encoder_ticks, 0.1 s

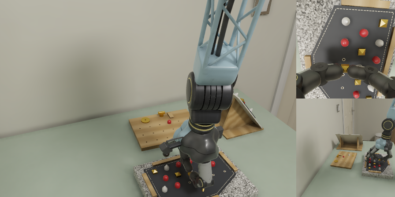R joints 10 39 -5 125 20 10 -19, 591 -133 72, 12 -3 -99, 97 -23 12, 6, tips 0 -16 158, 30 95 176, 0 13 160, -30 96 176. Torso joints 594. Camera 204 274 640, 71 -49 -52, -57 -82 0
2157,2488,1988,3475,2273,2157,1827,6,0,-16,158,30,95,176,0,13,160,-30,96,176,594

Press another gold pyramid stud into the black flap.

2155,2488,1987,3475,2272,2157,1827,0,0,-11,155,30,95,176,0,4,155,-30,95,176,594
